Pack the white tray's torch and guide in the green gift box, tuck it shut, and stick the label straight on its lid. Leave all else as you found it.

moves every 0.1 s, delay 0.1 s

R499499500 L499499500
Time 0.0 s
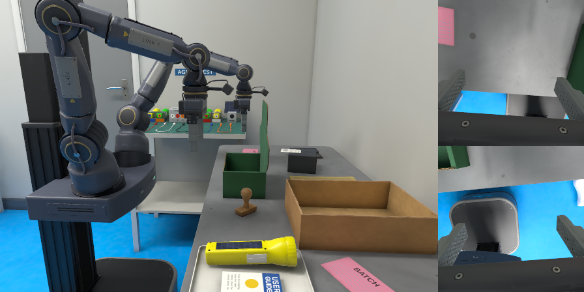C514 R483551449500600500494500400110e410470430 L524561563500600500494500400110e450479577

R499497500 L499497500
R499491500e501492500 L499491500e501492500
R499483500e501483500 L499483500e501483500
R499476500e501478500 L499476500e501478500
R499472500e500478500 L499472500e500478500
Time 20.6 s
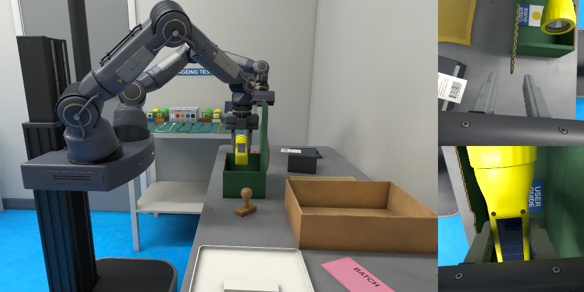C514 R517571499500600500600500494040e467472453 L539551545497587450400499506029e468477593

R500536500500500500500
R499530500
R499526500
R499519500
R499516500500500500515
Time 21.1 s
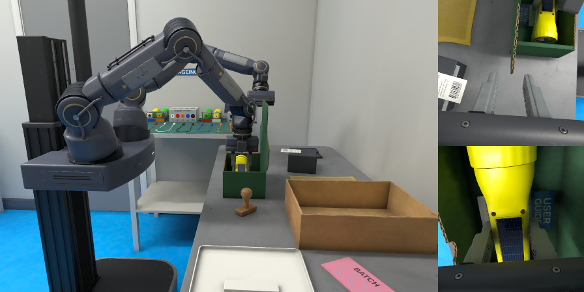C514 R518590499500600500600500495040e474481456 L539551545497587450400499506029e468477593

R499510499
R499506499
hold
hold
hold
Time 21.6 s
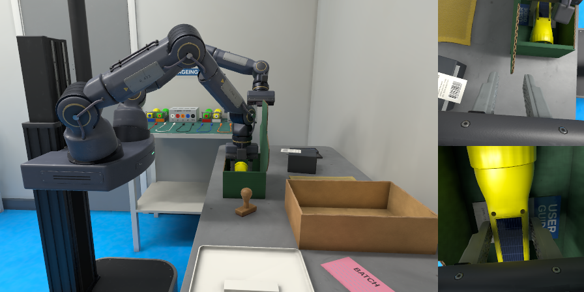C514 R517595499500600500600500495053e475484458 L539551545497587450400499506029e468477593

hold
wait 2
R499486499
R499471499
R499455497
R498448493500499500495
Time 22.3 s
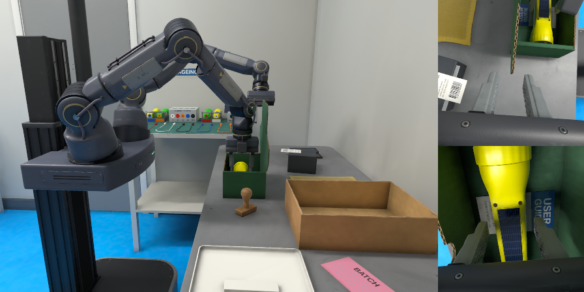C514 R518587498500600500600500495055e473481456 L539551545496587450400499506029e468477593

R498446481e479475477
R497452467500500500489
R496459455
R495463450500500500493
R495465447
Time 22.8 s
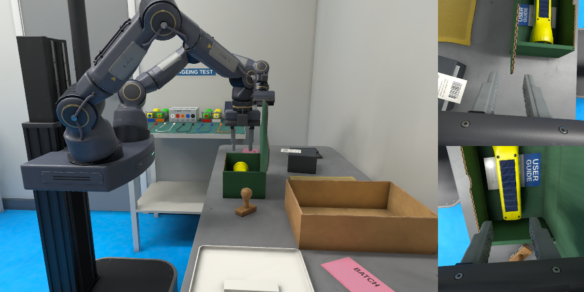C514 R517562484500600500600500495038e462468444 L539551545496586450400499506029e468478593

R496466448500500500494
R499468451
R503472457
R511480468
R519490480
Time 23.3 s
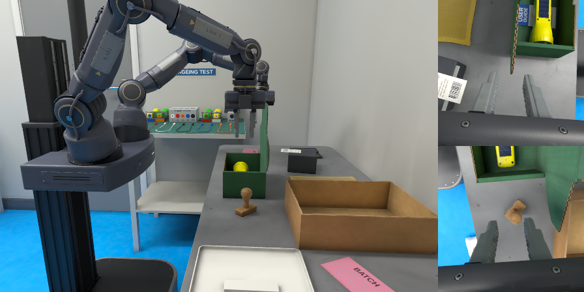C514 R517546459500600500600500495031e449460431 L539551545497587450400499506029e468478593

R529500493
R534506502
R530507505
R521505504
R511502503
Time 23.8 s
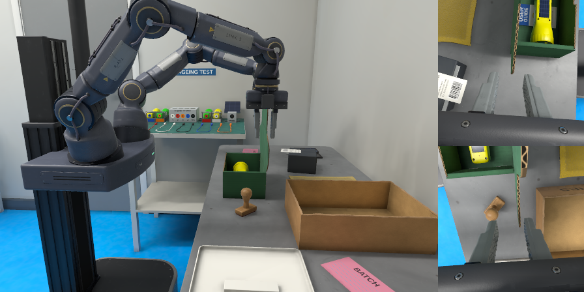C514 R532547457500600500600500495031e458468433 L540551545497587450400499506029e468478593

hold
hold
hold
hold
R499506499500501500495 L498506497500500500496
R499513499500501501500 L497513493500500500493
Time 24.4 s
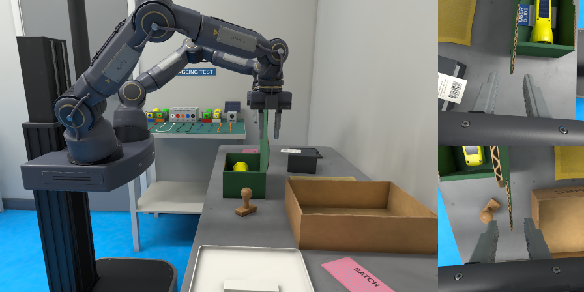C514 R534548458500600500600500495031e461470434 L539551545497587450400499506029e468478593

R499520500500501501493 L497518489
R499522500 L498519488
R499517500500500500493 L498515491500500500493
R499509500 L498508495
R499503500500500499493 L499503498500499500494
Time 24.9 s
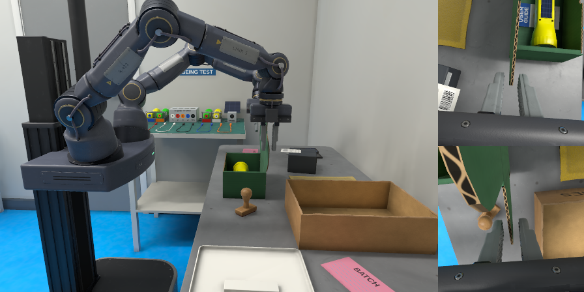C514 R534557457499600500600501494017e463473434 L539560541496586450400499506016e471480592

hold
R499499500500500500496 L499499500500500500497
hold
R499500500500499500497 L499499500500500499497
hold
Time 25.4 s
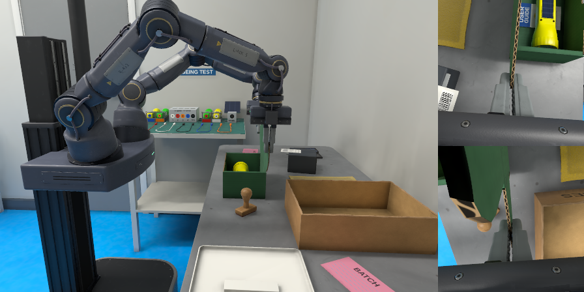C514 R534558457499600500600501494003e464473434 L539561540496586450400499506003e471481592

L499499499500500500500
L499499499
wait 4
L498499498
hold
hold
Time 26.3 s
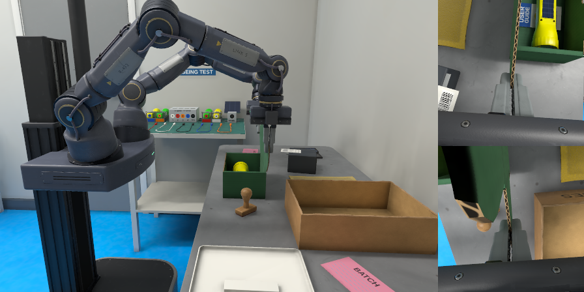C514 R534558457499600500600501495002e464473434 L539561540497587450400499505002e471480592

hold
R497499501500504500500 L496499499500496500500
R494499501500509499500 L493499499500492499500
R491500502500514498500 L489499498500487498500
R489500502500518497500 L487499498500483498500
R488500503501519498500 L486499497500481498500
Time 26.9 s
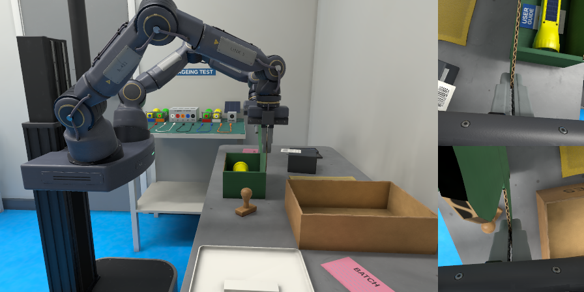C514 R532558458501600500599499483002e462471434 L536561540504586450400501494002e467476593

R488500504501519498500 L486500496499481498500
R489500505501519498500 L486500496499481498500
R489500505501520498500 L486500495499481498500
R489501506501520497500 L487500494499481498500
R489501506501519497500 L488501493499481498500
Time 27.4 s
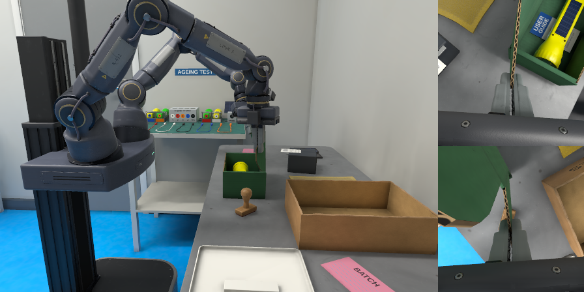C514 R527558459505600500587496451002e457466435 L530561539524585454408504460002e457466593

R490501507501520498500 L488501492499481498500
R491501508502520498500 L488501492499481498500
R492501508502519498500 L489500491499481499500
R492500508502519499500 L489500490498481500500
R493500509502519499500 L491500490498481500500
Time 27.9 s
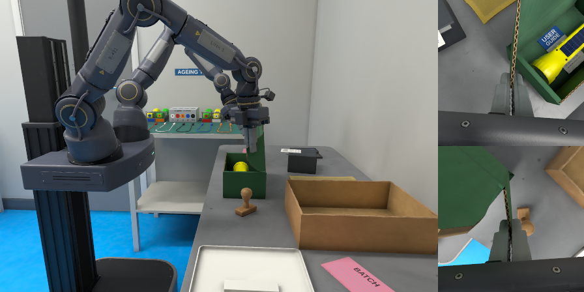C514 R522559462509600499564494424002e453461438 L524562535542583463428506431002e451457584

R494500509502519499500 L491500489498481500500
R495500510502519499500 L492500489499481500500
R495500510502519500500 L493500488499482500500
R496500510502520499500 L494500488498481500500
R497500510502520499500 L494500488498481500500
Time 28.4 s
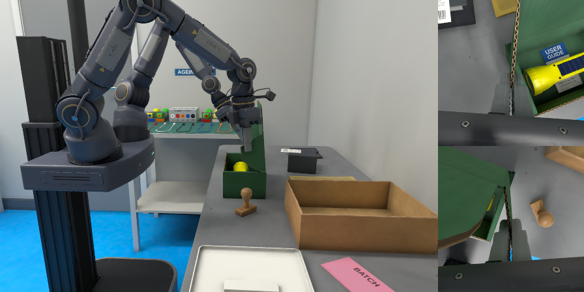C514 R519559467509600499534496406002e452459443 L520562530553582477456504410002e447450561

R498500510502519500500 L495500488498482501500
R498500510502519499500 L496500488498481500500
R496502510502518496500 L495502488498482497500
R495504509502516492500 L494505489498484493500
R493507507501511488500 L493508492497489488500
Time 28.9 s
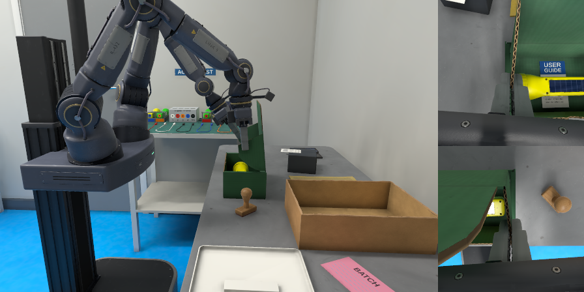C514 R518560472511599499500499400002e451457448 L518562525559580494489501401002e439451533

R491510504500506485500 L492511496498494485500
R490512503499502483500 L493513499498498483500
R489513502499500482500 L493514500499500482500
R490513501498499483500 L494513501500501483500
R491514500498498485500 L494512502501502484500
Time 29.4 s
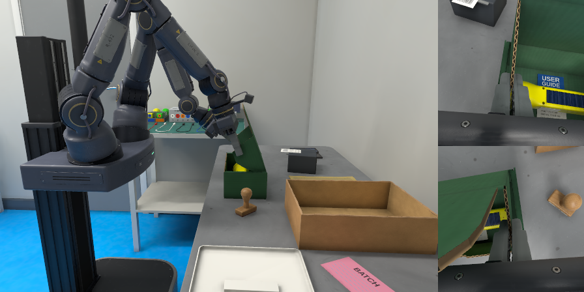C514 R514565474539592498489502401002e443452457 L515568523579561499500497400002e443459520

R494509500498498489500 L496509502501502489500e522525485
R496504500 L498505501500502494500e520511503
Le515499516
R499502500499499499520 L499501500501501498500e513502513
R497505500498498496500e498513538 L498504500501502495500e516512503
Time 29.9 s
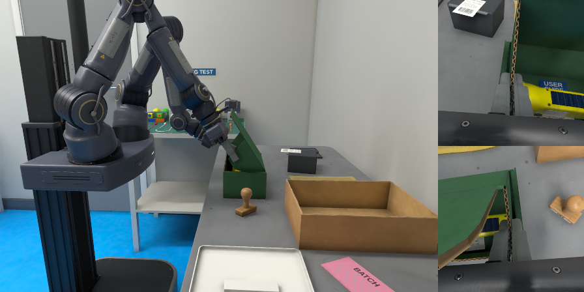C514 R512569474554584497491502400002e439453480 L513572523588547497497498400002e453468516

R497505500498497494500e496517548 L498505501501502494500e517517497
hold
R499501499499500499500 L499500500500501499500
hold
hold
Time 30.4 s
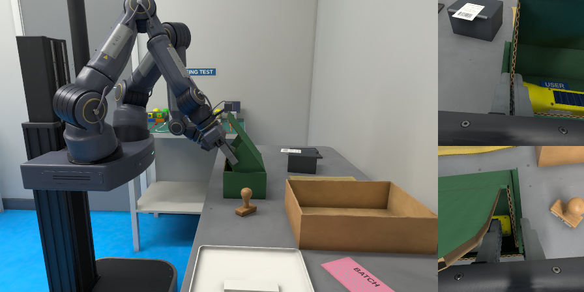C514 R511570474559581497494501400022e437458494 L513574523591541495495499400002e459472516

hold
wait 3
L500500501
R499499501
hold
L500500500500499500500
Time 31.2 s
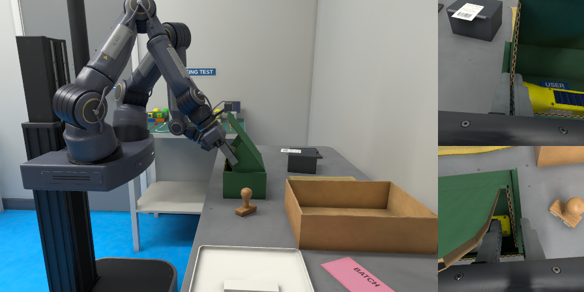C514 R511570473559581496493500400022e437458495 L513574524591541495494500400002e459473516

hold
R498499500
R493494500
R486488500500499500506
R482481497499496501500
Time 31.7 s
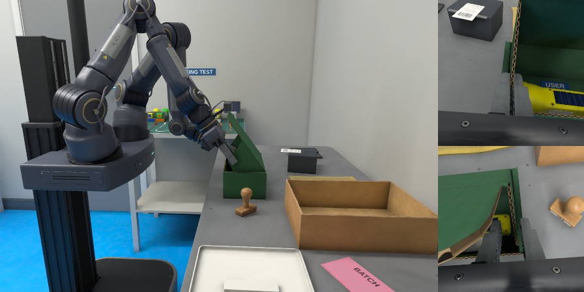C514 R510570474559581496493500400022e436457494 L513574524591541495495499400002e459473516

R481478493498492503517
R488480490497489505500
R497486489497488506500
R503488487497488505500
R504486486497487504511
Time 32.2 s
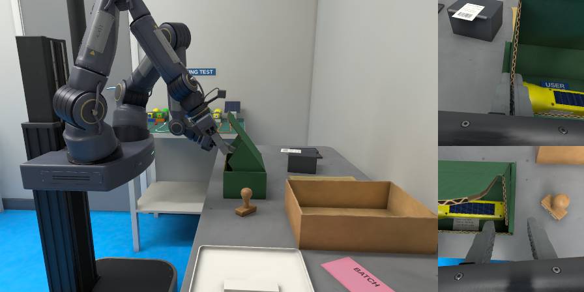C514 R504561470554584502508497400039e430445467 L513574524591541495495499400002e459473516

R504483485496485505500
R504483484496484506500
R504482484496482507513 L499500501
R508482487495479508500
R513480490494475509515
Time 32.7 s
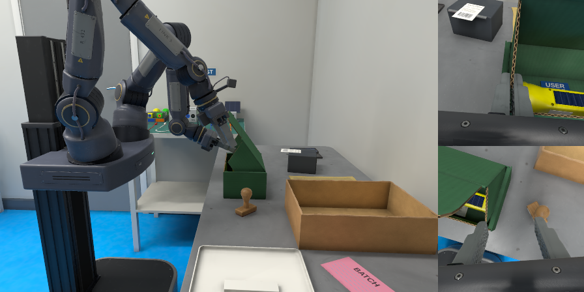C514 R506552461544590509535492407063e427448433 L513574524591541495495499400002e459473516

R518480497493473510500
R521480501493472510516
R522482504493473510500
R523483505493473510516
R523483509493473510500
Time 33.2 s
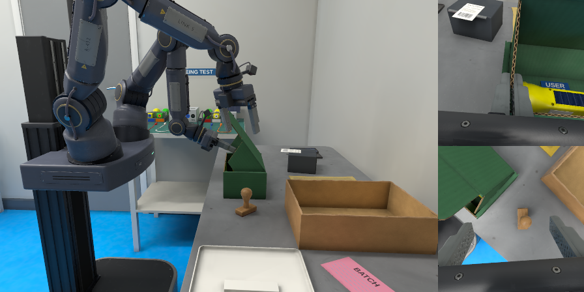C514 R516542459522597513574493434093e436454427 L513574524591541495495500400002e459473516

R521484514493473510504
R514490525493475509500
R508496537494477508500
R502500546494479507500
R500502552495482506500
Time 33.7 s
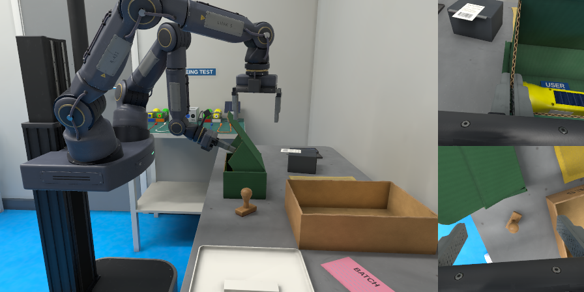C514 R526536469499600507597502475110e455464435 L513574524591541495495500400002e459473516

R498503554497488504500
R497503550498493503500
R497502540
R496502527
R491507514
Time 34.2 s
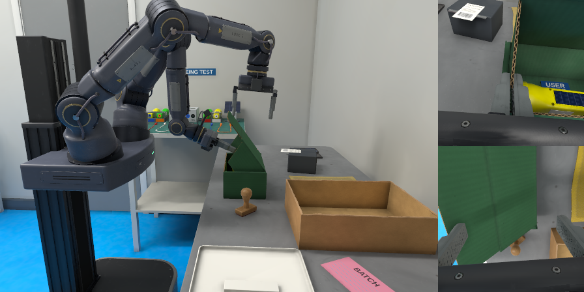C514 R525538495491600500599509495110e465470452 L513574524591541495495500400002e459473516

R486512505
R484515501
R485517501
R486520501
R488521501
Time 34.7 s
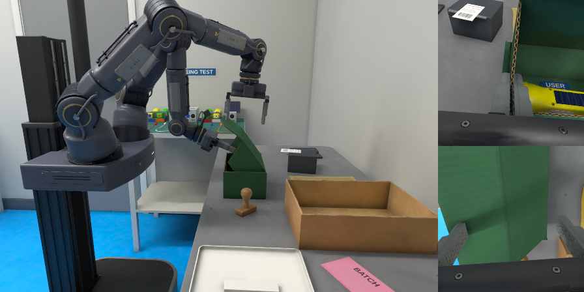C514 R519544499491600500599509494110e464468452 L513574524592540495495500400002e459473516

R490522500
R491523500
R495523500
R499522500
R503520500
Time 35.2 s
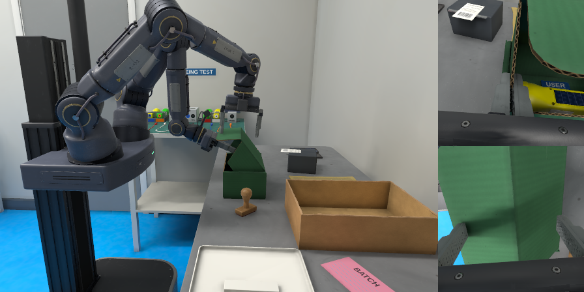C514 R515555499491600500599509494110e465469450 L513574524591540495495500400002e459473516

R506517499500500499481
R507514499
R506511499500500500471
R503510499500500502500
R500509500500500503474
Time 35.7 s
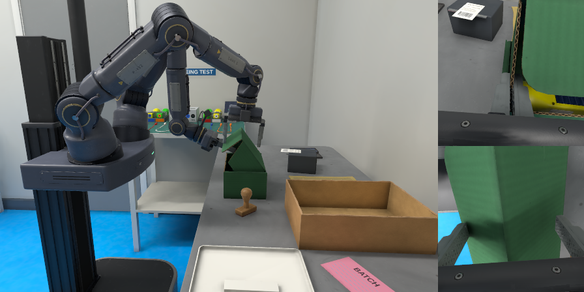C514 R517563499490600500599510494100e468474452 L513574524591541496496500400002e459473516

R499507500500500499500
R499507501500500494496
R500507501500500493500
R500505501500500494500
R500504500500500495500
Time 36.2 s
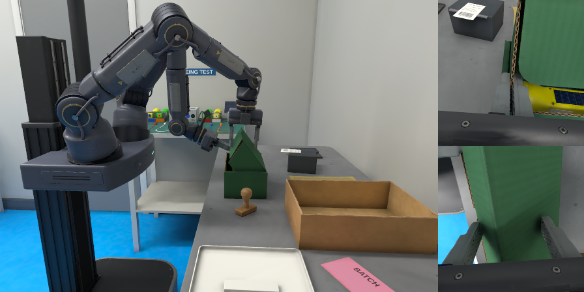C514 R519565498496600500600504494072e468473452 L513574524591541496496500400002e459473516

R500503500500500496500
hold
hold
R499499500
hold
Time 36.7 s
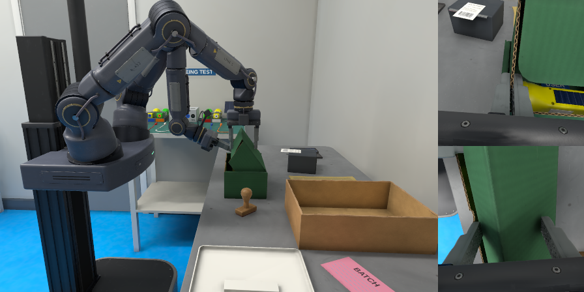C514 R519566499502600500600498494072e466471451 L513574524591541496496500400002e459473516

hold
L499499500
R499500500500500500504 L499499500500500499510
hold
hold
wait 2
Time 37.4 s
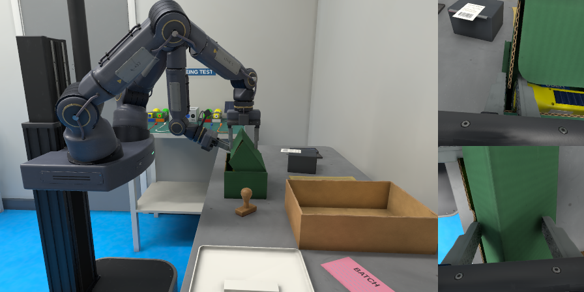C514 R519566498501600500600499494076e466471451 L513574524591541496495500400012e459473516

L494497501
L487494501
L480491502501501500500
R500500500500500499495 L477489505502502500500
R499501500499500498500 L484490512506504501500
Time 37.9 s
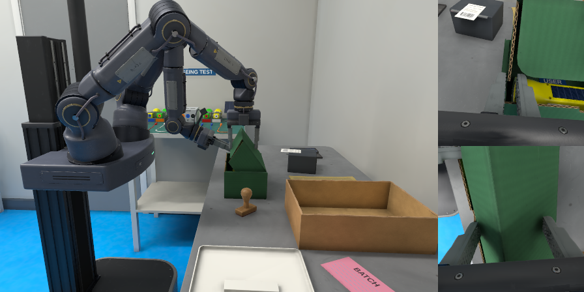C514 R519566498501600501600499494076e466471451 L509572524591541495495500400012e457471516

R497504500499500496500 L494494518511507502500
R497506501499500493500 L501497523514509502500
R496507501499500490500 L503497524516510502505
R495508501499500489500 L503497524516510503500
R495509501499500488497 L504498523516510502510
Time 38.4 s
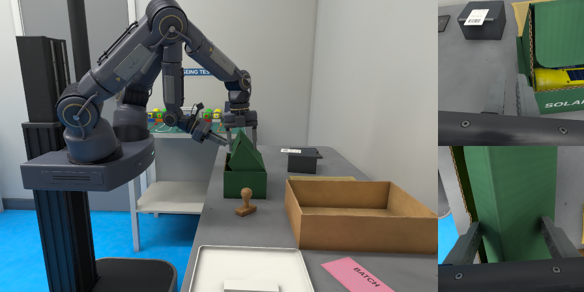C514 R518568498511599499599489494072e464468452 L505569533589545492482519404012e456467520

R495509500499500488500 L507499523516510501500
R495509500499499488500 L510499520516510501500
R494509500500499492500 L513499517515510500500
R494508501500500497511 L516500513515509498500
R493507501500500504500 L519502510514509497500
